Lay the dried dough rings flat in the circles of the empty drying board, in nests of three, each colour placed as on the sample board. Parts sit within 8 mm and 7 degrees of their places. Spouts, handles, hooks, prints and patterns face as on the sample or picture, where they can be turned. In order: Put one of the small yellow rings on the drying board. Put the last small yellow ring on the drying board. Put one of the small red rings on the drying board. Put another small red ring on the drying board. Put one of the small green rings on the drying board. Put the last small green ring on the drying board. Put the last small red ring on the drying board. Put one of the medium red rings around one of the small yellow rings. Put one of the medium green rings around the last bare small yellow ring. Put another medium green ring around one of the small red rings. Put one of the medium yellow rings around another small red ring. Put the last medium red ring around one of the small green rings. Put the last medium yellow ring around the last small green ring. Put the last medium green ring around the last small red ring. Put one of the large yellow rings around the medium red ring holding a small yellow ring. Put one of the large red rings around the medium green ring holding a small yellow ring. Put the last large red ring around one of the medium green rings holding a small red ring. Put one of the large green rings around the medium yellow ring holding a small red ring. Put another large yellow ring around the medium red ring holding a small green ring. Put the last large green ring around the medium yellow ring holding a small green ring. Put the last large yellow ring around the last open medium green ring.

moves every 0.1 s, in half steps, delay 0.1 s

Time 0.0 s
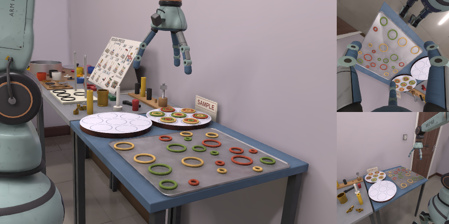C515 R503528476500600499436501577142t500418647i571541647m429541647e420452449

hold
B505502500
B516508499
B528513497
B533516496
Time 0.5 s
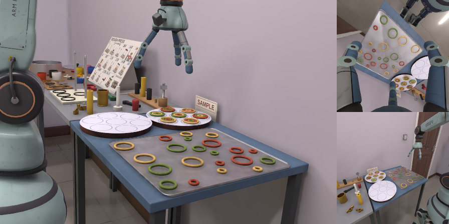C515 R504528479501600500436500577142t500418647i571541647m429541647e422452451

B526513497
B513506499
hold
hold
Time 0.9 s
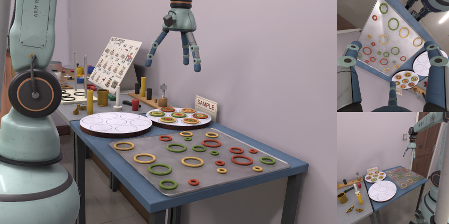C515 R510528490500600499437501578142t500418647i571541647m429541647e427452462

hold
hold
hold
hold
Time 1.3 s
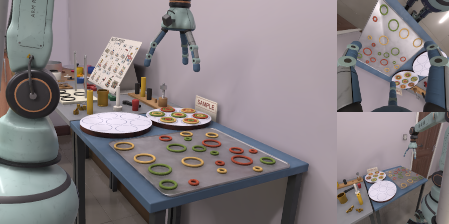C515 R509528489500600499437501578142t500418647i571541647m429541647e427452461

hold
hold
hold
R503504499t500512500i490494500m510494500
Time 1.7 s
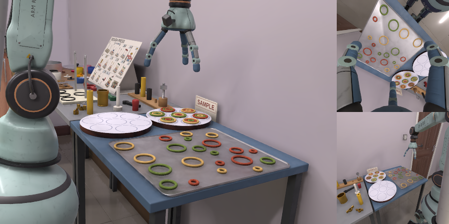C515 R509528489500600499437501578142t500418647i571541647m429541647e427452462

R508508497
R516512494t500510499i491495499m509495499
R521518492t500507499i491495499m509495499
R526524492t500506500i490495500m510495500
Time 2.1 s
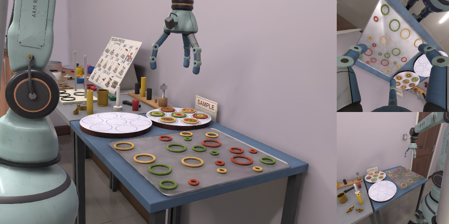C515 R511530488500600499437501578122t500431647i560534647m440534647e428452462

R526526490t500505500i490494500m510494500
R528526491t500506500i489494500m511494500
R526526490t500507500i490494500m510494500
R526526490t500508500i490494500m510494500
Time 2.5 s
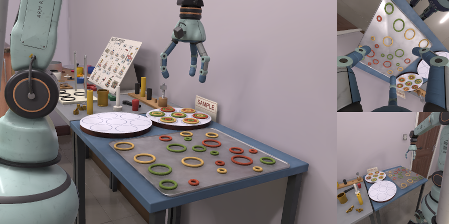C515 R517536485500600499437500578097t500439646i547527647m453527647e434453464

R526526490t500509500i490494500m510494500
R526528490t500509500i490494500m510494500
R526528492t500509500i490494500m510494500
R526528492t500511500i490494500m510494500
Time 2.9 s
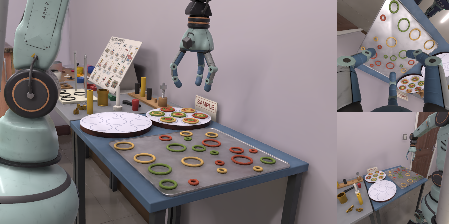C515 R523542483500600499437500578071t500450647i535520647m465520647e440454465

R526528492t500512500i490494500m510494500
R524528491t500512500i495497500m505497500
R524526491t500512500i496498500m504498500
R526528492t500503500
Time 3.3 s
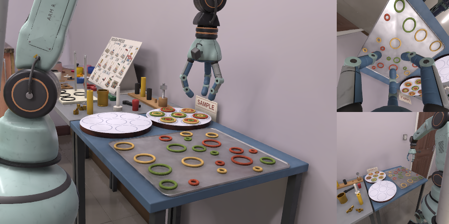C515 R528548481500600499437500578047t500464647i525515647m475515647e446456466

R526530492500502500500t500502499i493496498m507496498
R524530491t500505500i499499500m501499500
R522530490t500503499i498499499m502499499
R521530492t500503499i498499499m502499499
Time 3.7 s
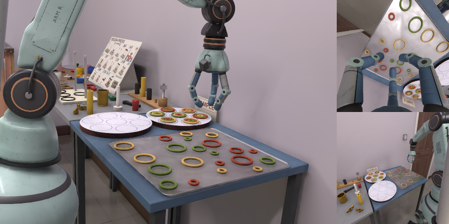C515 R534554479500600499437500578037t500470646i521512646m478512646e453458467

R523532493t500501500i499500500m501500500
R523530493t500502500i498499500m502499500
R521532492t500502500
R518532493t500501501i503501501m497501501
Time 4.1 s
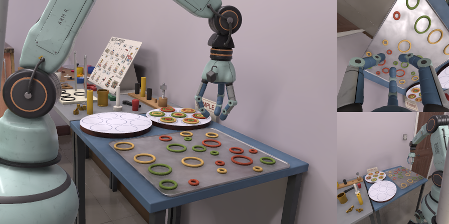C515 R538561478500600499437500578033t500473646i520512646m480512646e459461467

R518532493
R518534493i503502501m497502501
R518534493
R518536495
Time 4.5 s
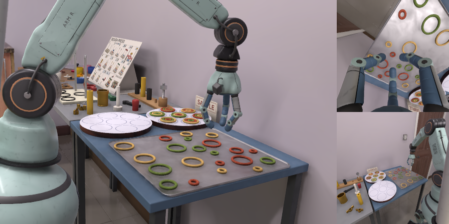C515 R542567476500600499437500578036t500473647i522513647m478513647e465464468

R516536494
R513536495
R512536497
R511536496
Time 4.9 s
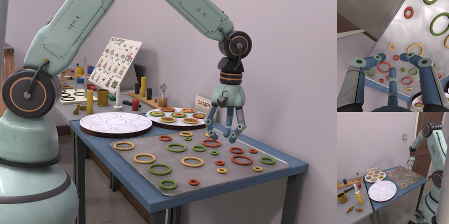C515 R545575475500600500437500578037t500473647i523513647m477513647e471467468

R508536497
R505536498
R503532499
R503524499
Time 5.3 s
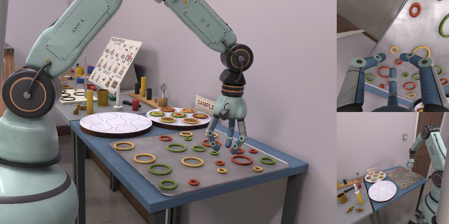C515 R547584474500600500437500578037t500473647i523513647m477513647e476471468

R501514498
R500506500
hold
hold
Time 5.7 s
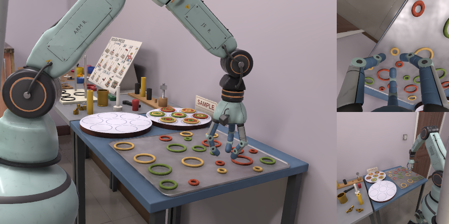C515 R547587474500600500437500578037t500473647i523513647m477513647e478472468

hold
R494514499
R490528498
R492536499
R498540499
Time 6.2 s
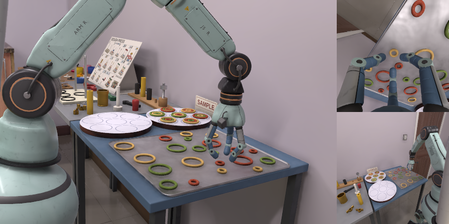C515 R546590474500600500437500578037t500473647i523513647m477513647e478473469

R500538500
R500534500
R500524500
R500518500
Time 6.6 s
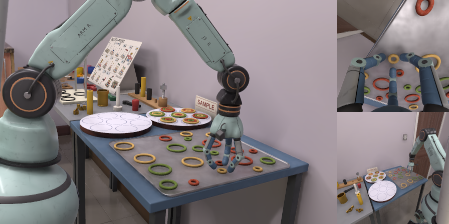C515 R546597474500600500437500578037t500473647i523513647m477513647e482476469

R500510500
hold
hold
R500502500t500505500i496497500m504497500
hold
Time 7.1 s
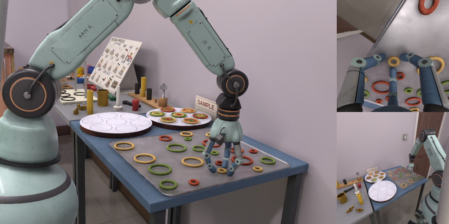C515 R546600474500600500437500578037t500473647i523513647m477513647e483477469

R500500500t500505500i496497500m504497500
Rt500505500i496498500m504498500
Rt500505500i495498500m504498500
Rt500505500i499500500m501500500
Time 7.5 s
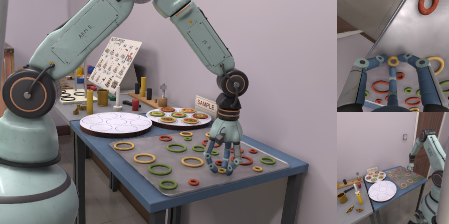C515 R546600474500600500437500578027t500479647i519510647m481511647e483477469

Rt500503499i496498498m504498498
Rt500503498i495497497m505497497
Rt500502498
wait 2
R500496500
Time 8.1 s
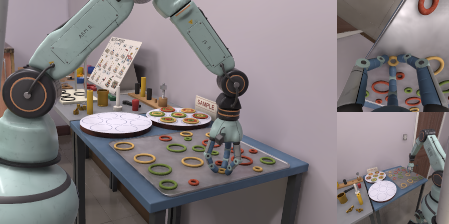C515 R546600474500600500437500578024t500481646i517510646m482510646e483477469

R500484500
R498472505
R485456524
R469448545
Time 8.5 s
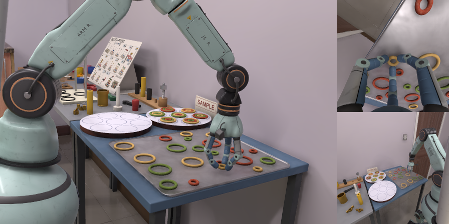C515 R546596475500600500437500578024t500481646i517510646m482510646e481475469

R452458569
R442480584
R438492591
R438498593
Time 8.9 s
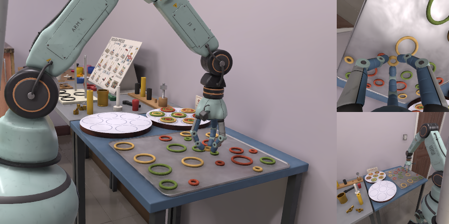C515 R535588490501600499437501578024t500481646i517510646m482510646e472469474

R437500595
R437500595
R438500593
R438500593
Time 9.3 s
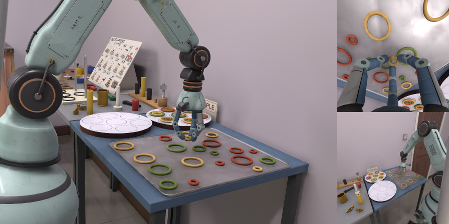C515 R522588511501600499437501578024t500481646i517510646m482510646e465467480

R438500593
R438500593
R437500595
R437500595
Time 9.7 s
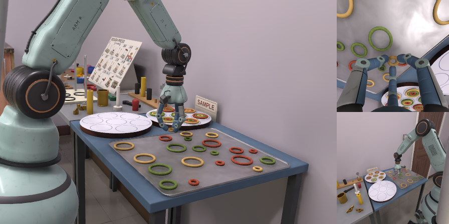C515 R508588531501600499437501578024t500481646i517510646m482510646e460467487

R439500594i496498499m504499499
R440500592
R439500594
R438502591
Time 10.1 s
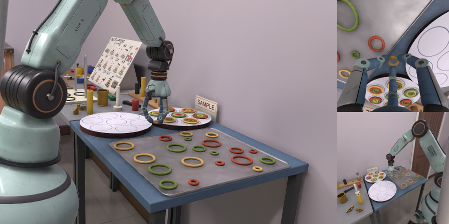C515 R495588551501600499437501578024t500481646i518510647m482510646e456469495

R437500595
R440500592
R440500592
R438502593
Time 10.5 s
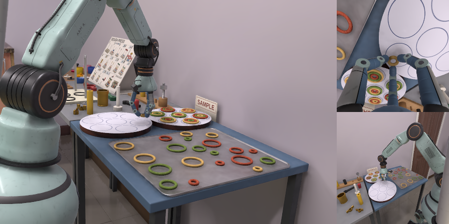C515 R481588572501600499437501578024t500481646i518510647m482510647e453474505

R442506588
R448510580
R463514554
R480516531
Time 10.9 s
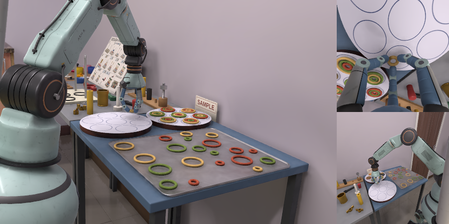C515 R469590589501600499437501578024t500481646i518510647m482510647e449481517

R493510512
hold
hold
hold
R501510498
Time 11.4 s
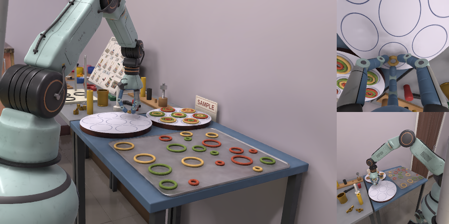C515 R467591592500600500437500578024t500481646i518510647m482510647e448484520

R498522499m503497498
R498524499
R500516500
R500508500
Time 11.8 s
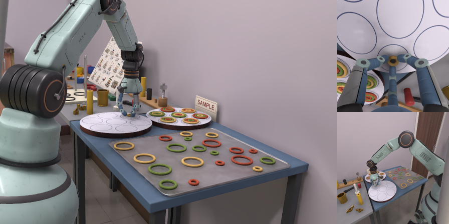C515 R467595592500600500437500578024t500481646i518510647m482510646e448485521

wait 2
Rt500501499i498499499m502499499
R502500501t500501500i500500501m501500500
Rt500498500i502501500m498501500
R500498500t500496500i504502500m497502500
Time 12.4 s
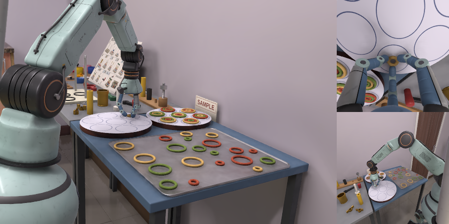C515 R467596592500600500437500578025t500480646i518510647m482510646e448485521

R500488500
R504474495500502500500m499501500
R525466474500506500500t500499500i501501500
R548466449500512500500t500499500m500501500
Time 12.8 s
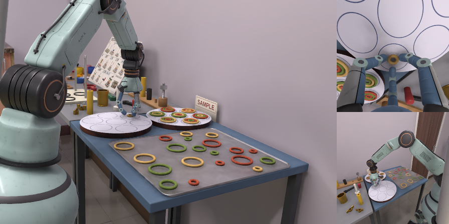C515 R467594592500600500437500578031t500477646i521511647m479511646e448484520

R565476430499518502500
R573488423499522502500
R577498420500524500500
R578500416498524499500
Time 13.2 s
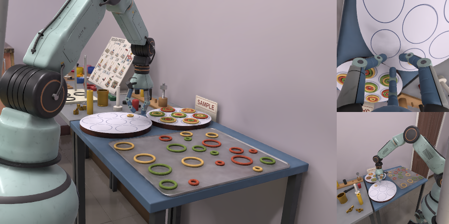C515 R480588578499600500448499585033t500476646i521512647m479512646e453477510

R578500416498524499500
R576500422498524499500
R577500420498524499500
R577500418500524500500
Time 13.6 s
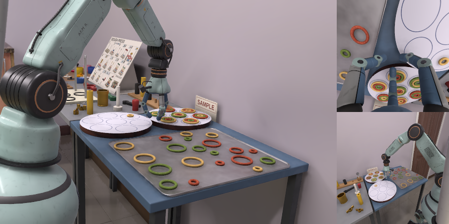C515 R497588560499600500464500593033t500475646i521512647m479512646e458473501

R577500420500524500500
R577500420498524499500
R577500420498524499500
R579500419499524497500
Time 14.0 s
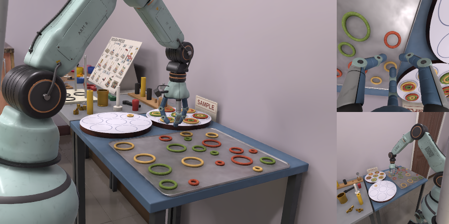C515 R514588542499600500482499598033t500475646i521512647m479512646e464472494

R579500419499524497500
R579500419498526499500
R577500418498524499500
R577500420500524500500
